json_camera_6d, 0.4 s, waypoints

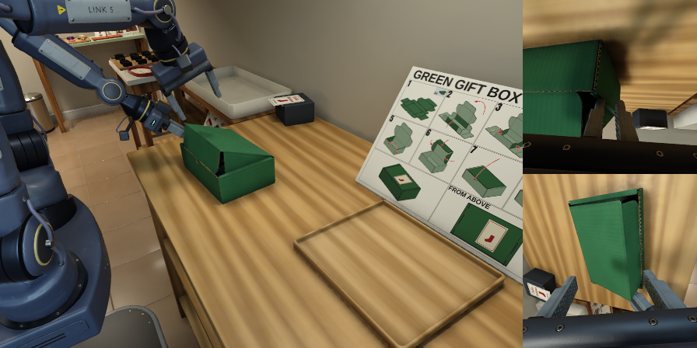R -143 -164 781, 25 61 75, -80 57 -19, 88. L -211 -112 965, 76 42 49, -28 -47 84, 14. Base. Camera 478, -6 -85 -52
{"right": {"position": [-0.143, -0.164, 0.781], "rotation": [0.543, 0.549, -0.636, -0.800, 0.568, -0.193], "gripper": 0.088}, "left": {"position": [-0.211, -0.112, 0.965], "rotation": [-0.588, 0.772, 0.240, -0.279, -0.473, 0.836], "gripper": 0.014}, "base": [0.000, 0.000, 0.000]}

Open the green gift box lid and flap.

{"right": {"position": [-0.143, -0.141, 0.840], "rotation": [0.553, 0.544, -0.631, -0.795, 0.572, -0.203], "gripper": 0.088}, "left": {"position": [-0.211, -0.105, 0.968], "rotation": [-0.609, 0.757, 0.238, -0.275, -0.483, 0.832], "gripper": 0.014}, "base": [0.000, 0.000, 0.000]}
